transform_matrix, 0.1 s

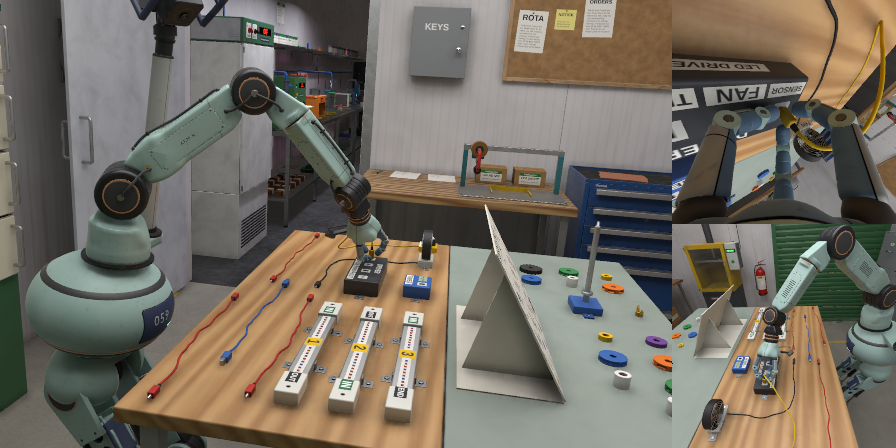R 502 378 62, 13 59 -80, 19 78 60, 20, tips 0 -14 145, 18 8 146, -18 9 146. Base. Camera 754 -1245 561, -21 95 -25, 97 23 5
matrix: -0.973 0.189 0.132 0.502 0.230 0.776 0.587 0.378 0.008 0.602 -0.799 0.062; gripper: 0.020; thumb: 0.000 -0.014 0.145; index: 0.018 0.008 0.146; middle: -0.018 0.009 0.146
base: 0.000 0.000 0.000

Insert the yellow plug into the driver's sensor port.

matrix: -0.973 0.189 0.133 0.502 0.231 0.776 0.587 0.377 0.008 0.602 -0.798 0.063; gripper: 0.029; thumb: 0.000 -0.022 0.146; index: 0.020 0.011 0.147; middle: -0.019 0.011 0.147
